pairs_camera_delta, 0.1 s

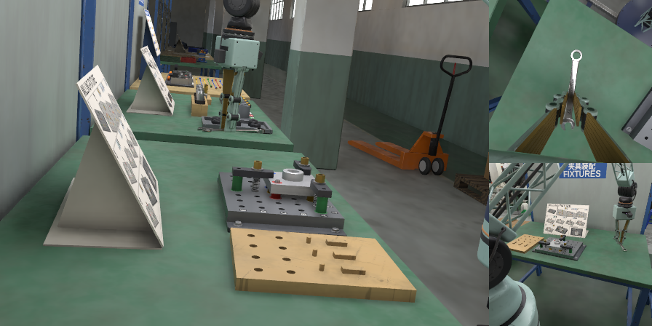R -47 -114 1661, -12 97 22, 47 25 -85, 18. Camera 351, 10 -97 -22

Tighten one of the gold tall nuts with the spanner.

position x=+10 y=-12 z=-27 rotation rx=+0.7 ry=-9.1 rz=-3.1 grip=-18
